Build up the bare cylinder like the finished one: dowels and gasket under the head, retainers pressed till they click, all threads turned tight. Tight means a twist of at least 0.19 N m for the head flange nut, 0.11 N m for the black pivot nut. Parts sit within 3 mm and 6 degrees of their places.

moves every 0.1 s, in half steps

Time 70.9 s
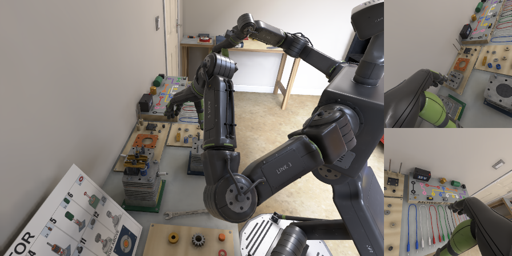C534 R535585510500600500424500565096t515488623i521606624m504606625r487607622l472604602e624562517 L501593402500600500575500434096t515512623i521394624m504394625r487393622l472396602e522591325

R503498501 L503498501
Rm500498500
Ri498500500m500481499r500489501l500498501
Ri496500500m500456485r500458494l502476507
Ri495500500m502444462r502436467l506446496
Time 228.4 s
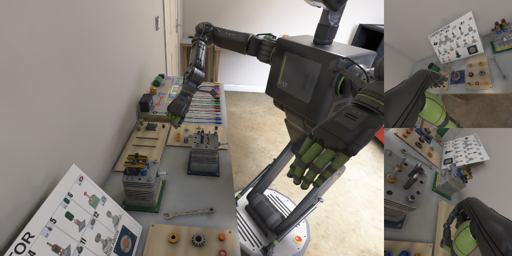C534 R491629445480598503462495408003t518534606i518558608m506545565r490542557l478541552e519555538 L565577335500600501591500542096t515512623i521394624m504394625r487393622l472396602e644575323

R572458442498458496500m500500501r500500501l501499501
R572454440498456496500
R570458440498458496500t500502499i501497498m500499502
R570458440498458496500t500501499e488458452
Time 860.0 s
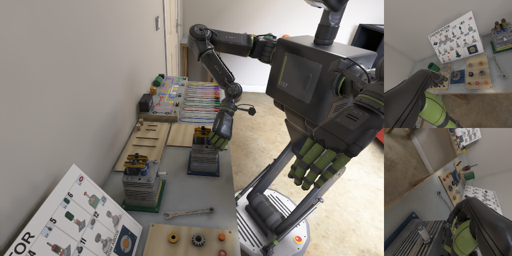C534 R526632415455589496501496400002t517534607i518559608m507544570r490540562l479539556e510551499 L565577334500600501591500542096t515512623i521394624m504394625r487393622l472396602e644575323

R496500504500536500500m500500497r500500497
R496500504500534500500m500500497r500500497l500501498e501512466
R496500504500534500500m500500497r500500497l500500498
R496500504500532502500
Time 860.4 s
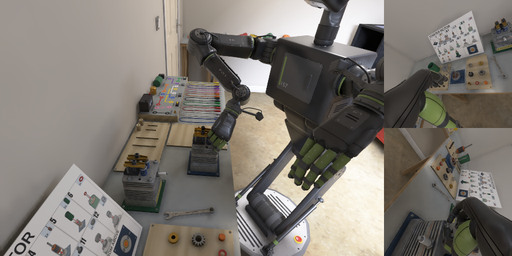C534 R526632415456589508476497403002t516535607i518560608m507544567r491540559l479540553e510554492 L565577334500600501591500542096t515512623i521394624m504394625r487393622l472396602e644575323

R496500504500522502500m500500497r500501498l500501498
hold
hold
R494500506498512500500t506529475m500501498r499501499l500501499
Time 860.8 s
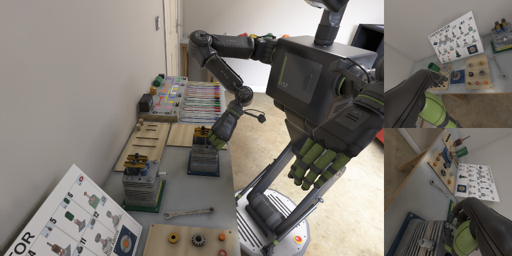C534 R526632416456589511470496405002t516535607i519560608m507544564r491541557l479541552e510555489 L565577334500600501591500542096t515512623i521394624m504394625r487393622l472396602e644575323

R494500506498522500500e503504478
R494500506500524500500
R494500506500524500500r500501499
hold
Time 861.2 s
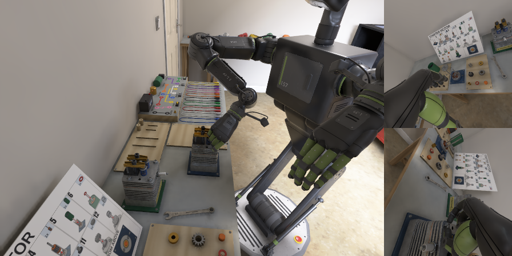C534 R526632416459590517455496411002t515535608i519560608m507545563r490542556l478542551e511556484 L565577334500600501591500542096t515512623i521394624m504394625r487393622l472396602e644575323

hold
R494500506500504502500
hold
hold
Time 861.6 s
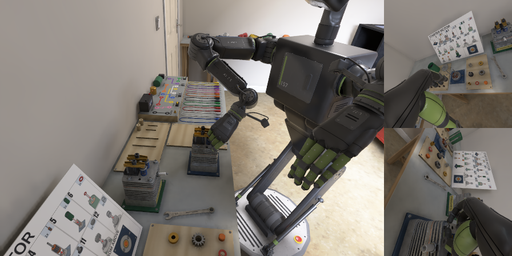C534 R526632416459589517454496411002t515535607i519560608m507545563r490542556l478542551e511557483 L565577334500600501591500542096t515512623i521394624m504394625r487393622l472396602e644575323

R494500506500510500500t507529474i507470478r500501500
R494500506500520500500
R496500506500524500500
R496500506500524500500
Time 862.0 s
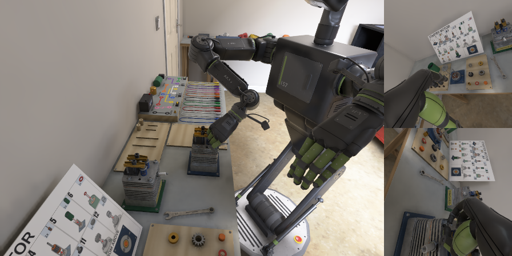C534 R525632417462589523443497418000t519537606i518559608m507545563r490543556l478542551e511558481 L565577335500600501591500542096t515512623i521394624m504394625r487393622l472396602e644575323

hold
hold
hold
hold
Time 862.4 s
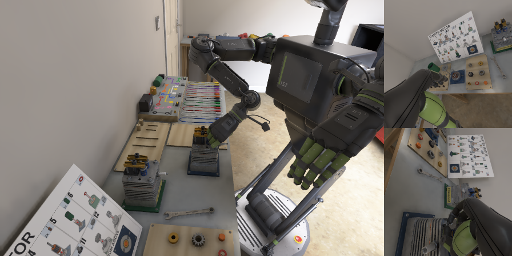C534 R525632417463589525440497420000t519537606i518559608m507545563r490543556l478542551e512559480 L565577335500600501591500542096t515512623i521394624m504394625r487393622l472396602e644575323

R502500500500510500500
R502500500500518500500
R502500498498522500500
R502500500498520500500e507504478
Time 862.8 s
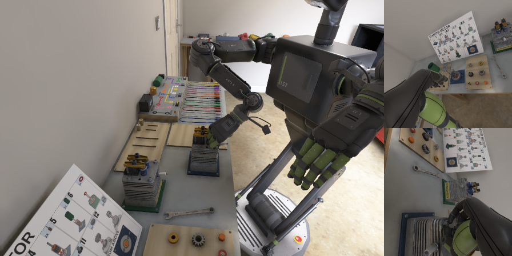C534 R525632417466589529430496429000t518537606i518559608m507545563r490543556l478542551e512561477 L565577334500600501591500542096t515512623i521394624m504394625r487393622l472396602e644575323

R502500500500512500500
hold
hold
R502500498t504523484i505477485
R504500496t501508495i502491496
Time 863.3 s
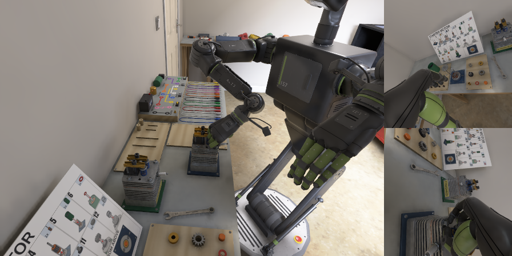C534 R525632417467589531427497431000t517536607i518558608m507545563r490543556l478542551e513561475 L565577335500600501591500542096t515512623i521394624m504394625r487393622l472396602e644575323

R506500496t500499500i500501500
R506500496t500497500i499504500
R506500496t501495499i499506500
Rt501491500i499509500m500499505r500498503l501498502
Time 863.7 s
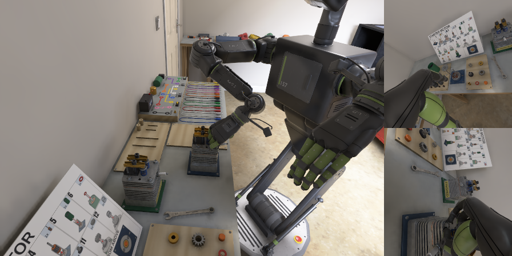C534 R526633416467589531428497431007t517532606i518563608m507545563r490543556l478542551e513561474 L565577334500600501591500542096t515512623i521394624m504394625r487393622l472396602e644575323

Rt500493500i499505500m500499506r500497506l501497505
Rt500497500i500502500m500500506r500497507l500497506
Ri500499500m499500506r500499506l500499505
Rm499500506l500500504
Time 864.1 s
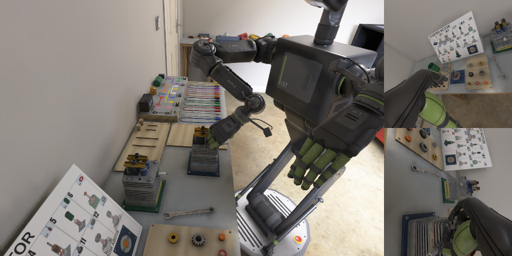C534 R526633416467589530428497431013t517527606i517566608m506544571r490540564l478539557e513561474 L565577334500600501591500542096t515512623i521394624m504394625r487393622l472396602e644575323

R502498502498494500500r500501502
R502498502498466500500m500500502
R500498504500436500500r500500501
R500498506500424500500e484466575
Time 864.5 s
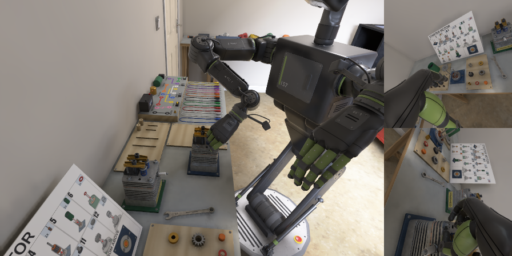C534 R526633416459589519453497412012t517528606i517566608m506544574r490540566l478539559e511558481 L565577334500600501591500542096t515512623i521394624m504394625r487393622l472396602e644575323

R500498506500424500500
R502498502500434500500
R504498500498448500500
R502498502498470500500
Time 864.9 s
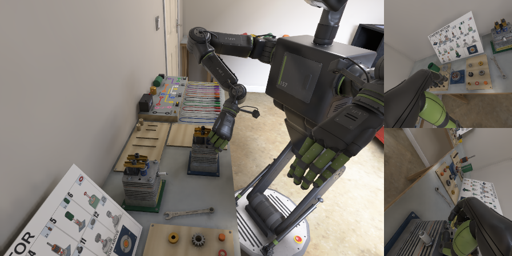C534 R526632415454589499495496400012t517528606i517566608m506544574r490540566l478539559e510553495 L565577334500600501591500542096t515512623i521394624m504394625r487393622l472396602e644575323

hold
R502498502
hold
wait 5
R500498502t500503500i500497500
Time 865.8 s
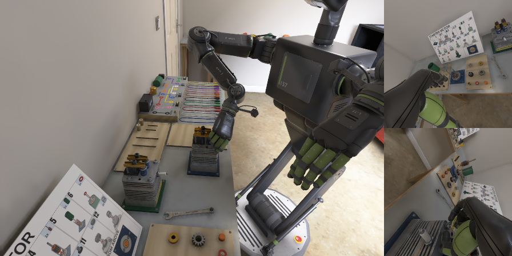C534 R526633415454589498497496400012t517528606i517566608m506544574r490540566l478539559e510553497 L565577334500600501591500542096t515512623i521394624m504394625r487393622l472396602e644575323

R500498502500498500500t500505500i501495500
hold
Ri501495500
Ri500495500
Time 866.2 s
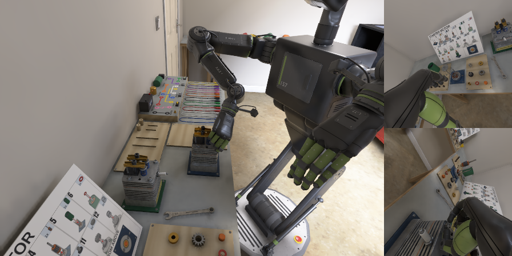C534 R526633415455589498498496400005t517532606i518561608m506544574r490540566l478539559e510553497 L565577334500600501591500542096t515512623i521394624m504394625r487393622l472396602e644575323

Rt500501500i500495500
Rt500502500i500501500
Rt500503500
Rt500504500
R500498502500502500500
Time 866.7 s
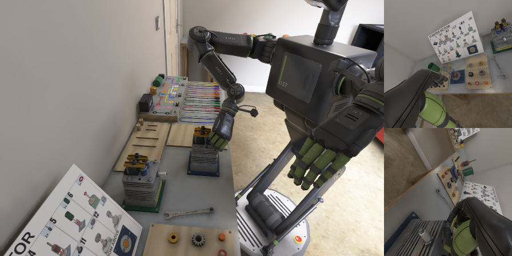C534 R526632415455589498498496400002t517535607i518561608m506544574r490540566l478539559e510553497 L565577334500600501591500542096t515512623i521394624m504394625r487393622l472396602e644575323

R500498502500512500500t500499500i500499500e501500484
R498498502500522500500t502510494i502488494m500500499r500500499l501500499
R498498502500524500500t503521485i504478485m500500497r500500497l501500497
R498500504500526500500t505530476i507472477
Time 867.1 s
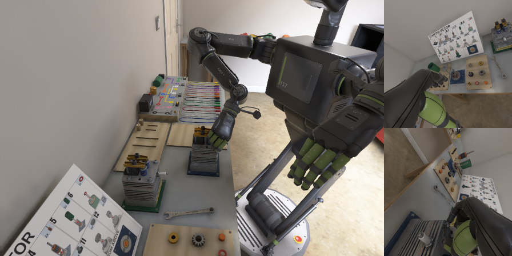C534 R526632415455589504485496401002t517535607i519560608m506544573r490540565l479539558e510554493 L565577334500600501591500542096t515512623i521394624m504394625r487393622l472396602e644575323

R498500504500526500500m500500497r500500497l501500497
R496500504500524500500t506531475m500500497r500500497l501500497e501506476
R494500504500516500500t507530474i507472478m500500497
Rm500500497r500500497l500500498
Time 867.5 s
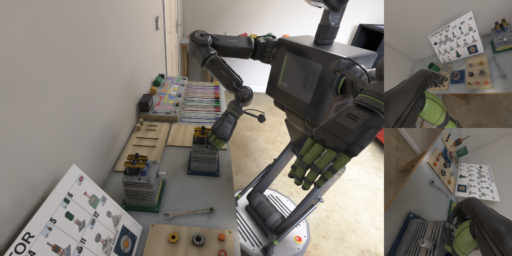C534 R526632416457589511470497405002t516536607i518560608m506544569r491540561l480539555e510555489 L565577334500600501591500542096t515512623i521394624m504394625r487393622l472396602e644575323

hold
R494500504498502502500m500500497r499500497l500501498
hold
Rm500500497r499501498
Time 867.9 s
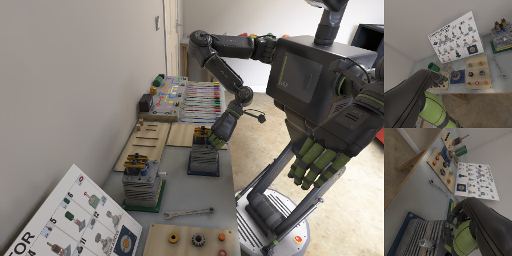C534 R526632416456589511469496405001t516536607i518560608m506544565r490540558l479540552e510555489 L565577334500600501591500542096t515512623i521394624m504394625r487393622l472396602e644575323

Rl500501499
R494500504500508500500
R492500504500512500500m500501499r500501499l500501499
hold
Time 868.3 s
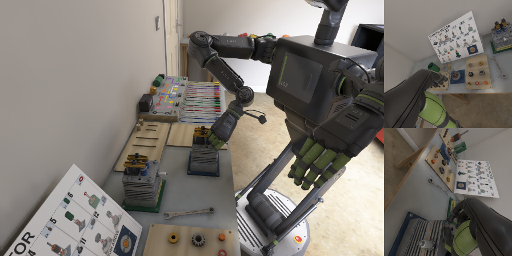C534 R526632416457589513465497406002t517536607i518560608m506544563r490541557l478541551e510556488 L565577334500600501591500542096t515512623i521394624m504394625r487393622l472396602e644575323

hold
R496500504498504502500t505524482i505477485r500501499
R498500502t502509495i502491496r500501500
R500500502500502500500t500499500i500501500r500499500
